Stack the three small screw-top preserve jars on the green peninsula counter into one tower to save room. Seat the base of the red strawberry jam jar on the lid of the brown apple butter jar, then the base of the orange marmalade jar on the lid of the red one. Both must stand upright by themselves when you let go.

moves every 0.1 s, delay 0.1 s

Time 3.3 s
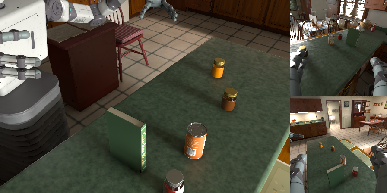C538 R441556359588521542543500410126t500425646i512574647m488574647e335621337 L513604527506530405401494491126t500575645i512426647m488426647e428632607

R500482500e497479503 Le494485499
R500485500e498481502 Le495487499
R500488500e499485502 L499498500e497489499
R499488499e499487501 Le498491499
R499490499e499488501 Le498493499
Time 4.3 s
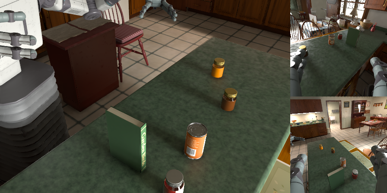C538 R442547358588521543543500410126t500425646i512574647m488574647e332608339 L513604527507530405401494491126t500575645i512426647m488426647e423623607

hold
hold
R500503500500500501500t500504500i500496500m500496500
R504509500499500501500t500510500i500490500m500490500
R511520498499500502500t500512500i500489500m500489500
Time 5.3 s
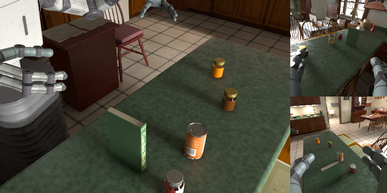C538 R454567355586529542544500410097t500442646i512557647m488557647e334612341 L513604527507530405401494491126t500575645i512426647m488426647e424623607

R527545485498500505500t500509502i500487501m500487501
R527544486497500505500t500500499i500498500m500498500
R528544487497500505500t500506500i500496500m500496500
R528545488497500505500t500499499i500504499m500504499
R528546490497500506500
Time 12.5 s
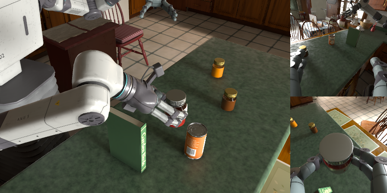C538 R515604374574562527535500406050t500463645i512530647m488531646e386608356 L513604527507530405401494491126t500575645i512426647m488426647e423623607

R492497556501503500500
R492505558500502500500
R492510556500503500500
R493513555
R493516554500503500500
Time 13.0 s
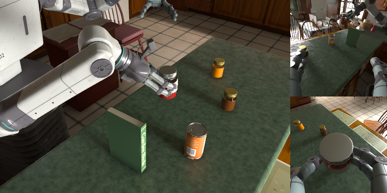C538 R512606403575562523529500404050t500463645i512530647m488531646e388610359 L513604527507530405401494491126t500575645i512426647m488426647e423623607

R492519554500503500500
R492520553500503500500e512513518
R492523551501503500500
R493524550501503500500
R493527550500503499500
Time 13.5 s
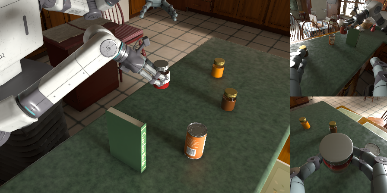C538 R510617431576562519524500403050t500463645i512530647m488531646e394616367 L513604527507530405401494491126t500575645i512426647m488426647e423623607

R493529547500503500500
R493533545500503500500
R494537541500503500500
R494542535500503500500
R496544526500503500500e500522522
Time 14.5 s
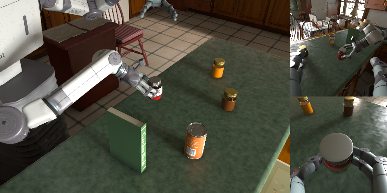C538 R507655461578561512515500401050t500463645i512530647m488531646e397632385 L513604527507530405401494491126t500575645i512426647m488426647e423623607

hold
hold
hold
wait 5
R499501499
R499505499500500501500
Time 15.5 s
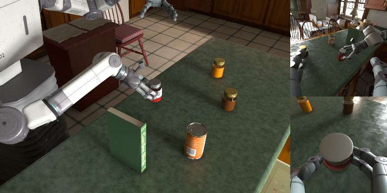C538 R507657461578562511514500401050t500463645i512530647m488531646e397633386 L513604527507530405401494491126t500575645i512426647m488426647e423623607

R499511500500500502500
R499514501500500502500
R499514500500500502500
R499510500
R499506499
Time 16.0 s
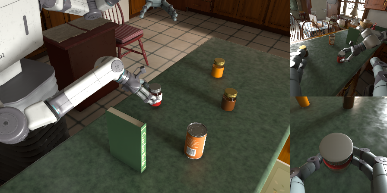C538 R507663461576564511514500401050t500463645i512530647m488531646e397634387 L513604527507530405401494491126t500575645i512426647m488426647e423623607

R498504499
hold
R498498500
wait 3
R499499500t500525494i500479494m500480495
R499500499t500509499i500492499m500493499
Rt500499500i500501500m500501500
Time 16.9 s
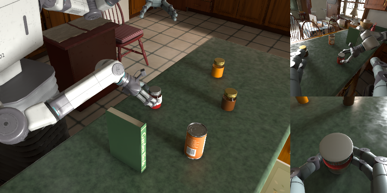C538 R507666461576564511514500401050t500463645i512530647m488531646e396635387 L513604527507530405401494491126t500575645i512426647m488426647e423623607

Rt500499500
Rt500499500i500502500m500502500
Rt500499500i500502500m500502500
Rt500496500i500508500m500508500
Rt500489500i500514500m500513500
R499498500t500484500i500518500m500518500
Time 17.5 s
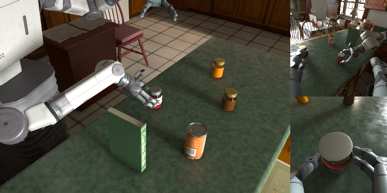C538 R507666461576564511514500401061t500458646i512536647m488536647e396635387 L513604527507530405401494491126t500575645i512426647m488426647e423623607

Rt500487500i500515500m500515500
Rt500494500
R499498501t500499500
Rt500501500
hold
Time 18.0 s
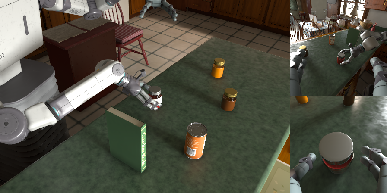C538 R507666461576564511514500401091t500445646i512553647m488553647e396635387 L513604527507530405401494491126t500575645i512426647m488426647e423623607

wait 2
R494494499 L500503497501499500500t500494500i500506500m500506500
R489490498 L501509493501497500500t500489500i500511500m500511500
R481482495 L503518486502495500500t500488500i500512500m500512500
R475475492 L505527479503492500500t500490500i500511500m500511500
R469466488 L506536472505490501500t500493500i500511500m500511500
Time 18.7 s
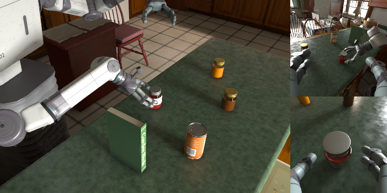C538 R502661460576564511514500401090t500445646i512553647m488553647e395634385 L515610523511532406401494486109t500564646i512438647m488438647e423624607

R467461484500499500500 L505541466506488501500t500494500i500504500m500504500
R468456479e489490475 L502542462506487501500t500495500i500504500m500504500
R471454476499498500500e489488475 L498541459506487500500t500502500i500503500m500503500
R474454473 L493538457506487500500t500491501i500512500m500512500
R479455471500498501500 L488534457506487500500t500500499i500501500m500501500
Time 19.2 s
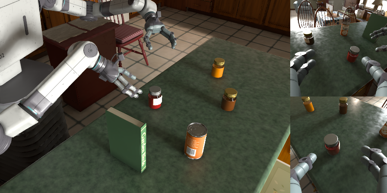C538 R487641451576564512516499401090t500445646i512553647m488553647e389630372 L517631505529542414406495465095t500558646i512446647m488446647e420626607

R484457470 L481531455506487501500t500494500i500504500m500504500e501520486
R488460470500498500500 L475528455505487501500t500501499i500495500m500495500e497537474
R492467474 L471525458505488500500e491547467
R494474478500499500500 L470521464505489500500e487546464
R496482485 L472519473504490500500e485538468
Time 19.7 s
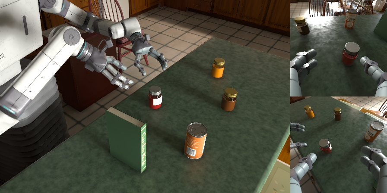C538 R480622437575564514519500402090t500445646i512553647m488553647e383621360 L506647483546550427416497446090t500554646i512447647m488447647e419638599

R498488491500499500500 L478516482504492500500
R499494496 L484514491503494500500
L491508496
L496504499501498499500
L498501500
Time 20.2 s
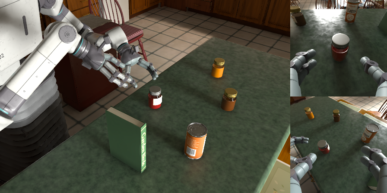C538 R480618433575564515520500402090t500445646i512553647m488553647e382619358 L498655476553554434422500437091t500554646i512446647m488446647e411651588

L499499501500500500500
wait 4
L498498500
R499499500
hold
L499498500
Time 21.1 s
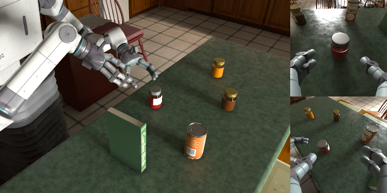C538 R480618433575564515520500402090t500445646i512553647m488553647e382619358 L498655477554554435423500437091t500554646i512446647m488446647e411652588

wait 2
L501501497
L503503494
L508508489
L512512485
L515516481
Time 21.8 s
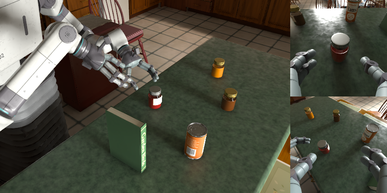C538 R480618433575564515520500402090t500445646i512553647m488553647e382619358 L499657474554554435423500437091t500554646i512446647m488446647e412653585

L516517479
L515514481
L512511485
L507507490
L504503494
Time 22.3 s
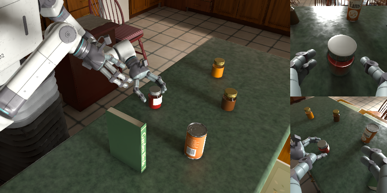C538 R480618433575564515520500402090t500445646i512553647m488553647e382619358 L507665465553554435423500437091t500554646i512446647m488446647e416657574

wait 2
L499499500
hold
L499499500t500495500i500502500m500502500
Lt500489500i500507500m500507500
Lt500487500i500511500m500511500
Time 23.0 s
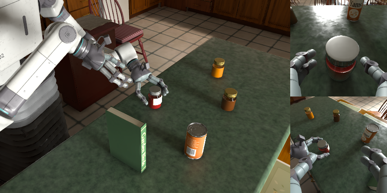C538 R480618433575564515520500402090t500445646i512553647m488553647e382619358 L509666463554554435423500437090t500553646i512447647m488447647e417658572

Lt500491500i500511500m500511500
Li500511500m500511500
Lt500498500i500512500m500512500
Lt500497500i500512500m500512500
Lt500493500i500512500m500512500
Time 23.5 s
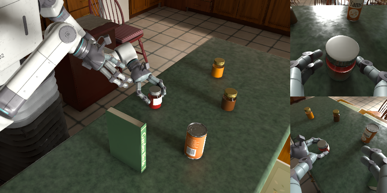C538 R480618433575564515520500402090t500445646i512553647m488553647e382619358 L509666463554554435423500437063t500541646i512461647m488461647e417658572

Lt500488500i500511500m500511500
Lt500501500i500506500m500501500
Lt500488498i500508498m500509498
Lt500476493i500518494m500519494
Lt500464488i500525491m500526491
L499495500t500466489
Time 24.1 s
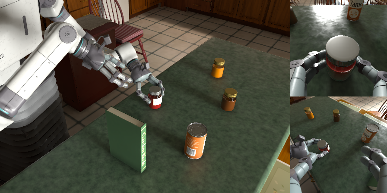C538 R480618433575564515520500402090t500445646i512553647m488553647e382619358 L509666463554554435423500437051t500539646i512471647m488470647e417658572

L500490500t500466489i500526491m500527491e507496501
L502480500
L506472500
R498499500 L514465500500498500500
L522462499500497500500
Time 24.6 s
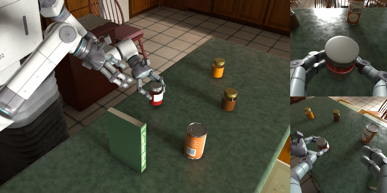C538 R480618433575564515520500402090t500445646i512553647m488553647e382619358 L510660463554554435423500437050t500537645i512471647m488470647e420656572

L532461498500496500500
L539465498500496500500
L545468498500495500500e534484477
L547472498500495499500e532482477
L549476498500494499500e530481475
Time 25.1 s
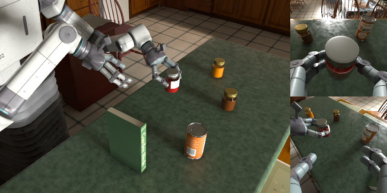C538 R480618433575564515520500402090t500445646i512553647m488553647e382619358 L528644462558554439427500432050t500537645i512471647m488470647e435650563

L550479498500494500500
L550483498500495500500
L552485498500495499500
L552489498500495499500
L550492497499495500500
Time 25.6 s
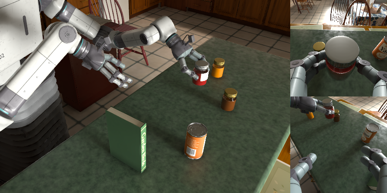C538 R480618433575564515520500402090t500445646i512553647m488553647e382619358 L555635461563554444434500425050t500537645i512471647m488470647e449640549

L549495498499495500500e521471469
L544499498500495499500e519470471
L537501499501496499500
L528502499500497499500
L518502500
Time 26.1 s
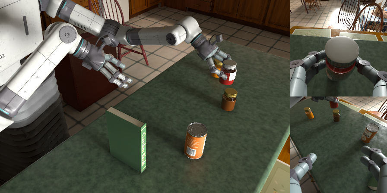C538 R480618433575564515520500402090t500445646i512553647m488553647e382619358 L579634459567554449440500420050t500537645i512471647m488470647e459626535

L510502501500498499500
L503500500
hold
hold
hold
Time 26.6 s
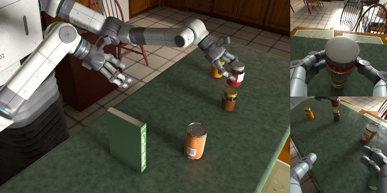C538 R480618433575564515520500402090t500445646i512553647m488553647e382619358 L585635459569554451442500419050t500537645i512471647m488470647e460622530

hold
hold
L498497501
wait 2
L497501500500500501500
L497505500
L497512500501500502500
L498516500502500502500
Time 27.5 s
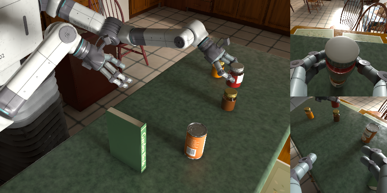C538 R480618433575564515520500402090t500445646i512553647m488553647e382619358 L585637459568554451442500419050t500537645i512471647m488470647e460622530

L498515499501500502500
L498510499
L498506500
L498503501501500500500
hold
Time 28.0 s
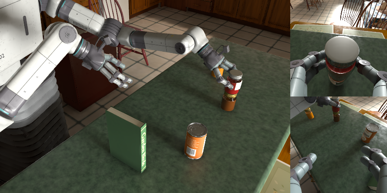C538 R480618433575564515520500402090t500445646i512553647m488553647e382619358 L585645458567557452442500419050t500537645i512471647m488470647e459623528

hold
Lt500474493i500520494m500521494
L498497501t500491499i500507499m500507499
Lt500501500i500499500m500499500
Lt500501500i500499500m500499500
Lt500501500i500498500m500498500
Lt500501500i500498500m500498500
Lt500505500i500493500m500493500
Lt500512500i500486500m500487500
Lt500516500i500482500m500483500
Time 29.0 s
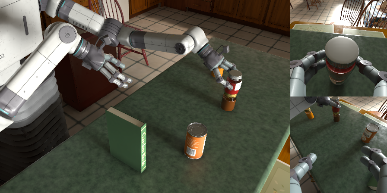C538 R480618433575564515520500402090t500445646i512553647m488553647e382619358 L585645458567557452442500419058t500541645i512467647m488466647e459623528

Lt500513500i500483499m500485499
Lt500506500i500489499m500490499
Lt500501500
Lt500498500
hold
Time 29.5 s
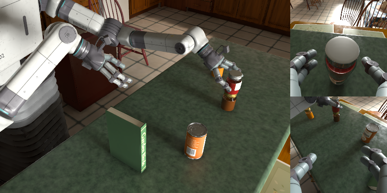C538 R480618433575564515520500402090t500445646i512553647m488553647e382619358 L585645459567557452442500419091t500555645i512447646m488447646e459623528

L495495503t500499500
L490492507
L483487516
L477483525
L474481538500498500500e491518541
L474484547500496500500
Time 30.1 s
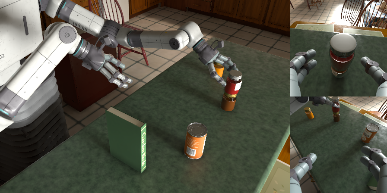C538 R480618433575564515520500402090t500445646i512553647m488553647e382619358 L579640464567557453442500418091t500555645i512447646m488447646e457629537

L477490554500494501500
L481495556500493501500
L487501556500492501500
L490506557500492501500e484508534
L494511556500492501500e484506531
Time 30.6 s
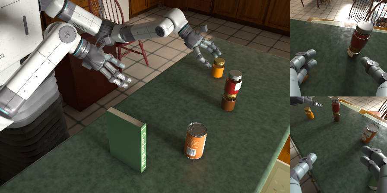C538 R480618433575564515520500402090t500445646i512553647m488553647e382619358 L569637491571558460451500413091t500555645i512447646m488447646e449637559

L497514557500491500500e484505528
L501519551501491500500e486504521
L504522546501492501500
L507524536501493501500
L508523524500495500500
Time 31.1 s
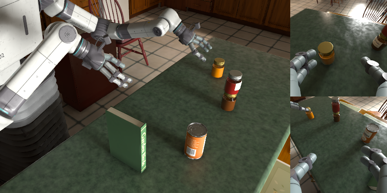C538 R480618433575564515520500402090t500445646i512553647m488553647e381619358 L569646519576559471465500406091t500555645i512447646m488447646e441640573

L506518512500496500500
L504511504
L502504500
hold
hold
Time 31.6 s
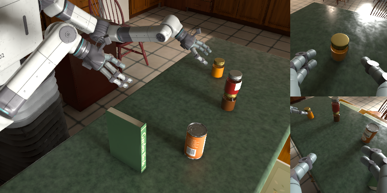C538 R480618433575564515520500402090t500445646i512553647m488553647e382619358 L573654526577559476470500405091t500555645i512447646m488447646e440641573

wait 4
L499498499
hold
hold
hold
L503501498
L508505497
L517512494
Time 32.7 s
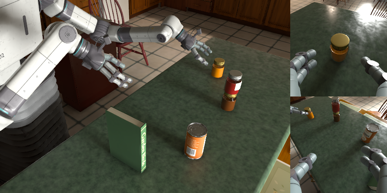C538 R480618433575564515520500402090t500445646i512553647m488553647e382619358 L574655525577559476470500405091t500555645i512447646m488447646e440641572

L525518492
L527520491
L523516492
L515510494
L508506496
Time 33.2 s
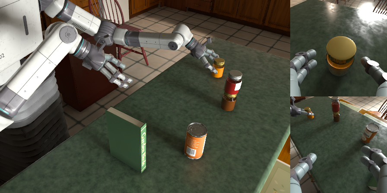C538 R480618433575564515520500402090t500445646i512553647m488553647e382619358 L586665522577559476470500405091t500555645i512447646m488447646e448638561

L503501499
L500499500
hold
L499498500500499500500
hold
hold
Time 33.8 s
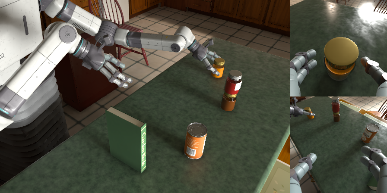C538 R480618433575564515520500402090t500445646i512553647m488553647e382619358 L588666521577559476470500404091t500555645i512447646m488447646e449637557

hold
L498498500
Lt500494500i500506500m500506500
Lt500489500i500512500m500512500
Lt500489500i500512500m500513500
Lt500492500i500512500m500512500
Lt500495500i500512500m500512500
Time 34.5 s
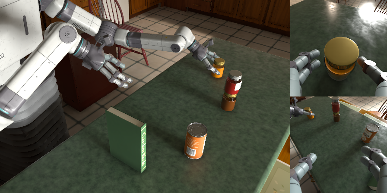C538 R480618433575564515520500402090t500445646i512553647m488553647e382619358 L588666521577559476471500404073t500546645i512456646m488456646e449637557

Lt500496500i500512500m500512500
Lt500495500i500512500m500512500
Lt500490500i500510500m500510500
Lt500499500i500505500m500499500
Lt500494499i500503499m500504499
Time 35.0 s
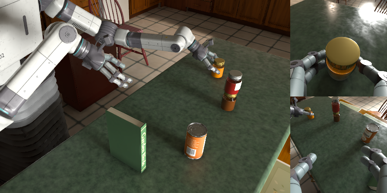C538 R480618433575564515520500402090t500445646i512553647m488553647e382619358 L588666521577559476471500404053t500540646i512471647m488470647e449637557

Lt500481496i500513496m500514496
Lt500469491i500522493m500524493
L499495500t500466490i500524492m500526492
L499492500t500466490i500525492m500527492
L499484499
L498474498e505493503
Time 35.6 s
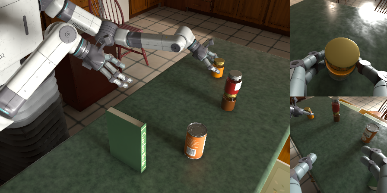C538 R480618433575564515520500402090t500445646i512553647m488553647e382619358 L588666521577559476471500404049t500537645i512472646m488470646e450637557

L498464495500501499500e507490504
L497456492
L497452485500502500500
L497448480500503500500
L497448473500504500500
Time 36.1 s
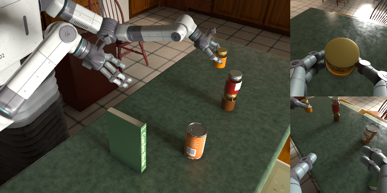C538 R480618433575564515520500402090t500445646i512553647m488553647e382619358 L588649518577559475469500405049t500537645i512472646m488470646e452633559

L497451469500504500500
L497455464500504500500
L497459460500503500500e514480478
L496462456500503500500e514479475
L496467454500503500500e512480471
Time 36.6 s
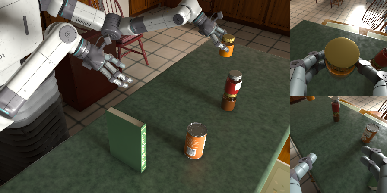C538 R480618433575564515520500402090t500445646i512553647m488553647e382619358 L587626501575559470463500407049t500537645i512472646m488470646e459625551

L496472451500504500500e510480467
L496476449500504499500e508479465
L496482449500503499500e506480465
L496487451499503500500
L496494456500503500500
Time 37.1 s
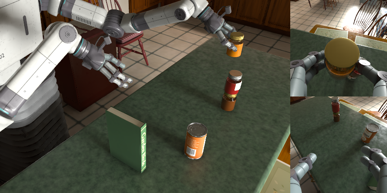C538 R480618433575564515520500402090t500445646i512553647m488553647e381618358 L586613476573559466458500409049t500537645i512472646m488470646e463615536

L497498466500502500500
L497501474
L497501484499501500500
L497500493
hold
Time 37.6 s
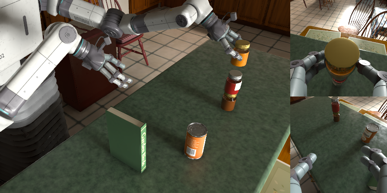C538 R480618433575564515520500402090t500445646i512553647m488553647e382619358 L585613459572559464455500411049t500537645i512472646m488470646e463610524

hold
hold
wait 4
L497501502501500500500
L497506502501500501500
L498513501502500502500
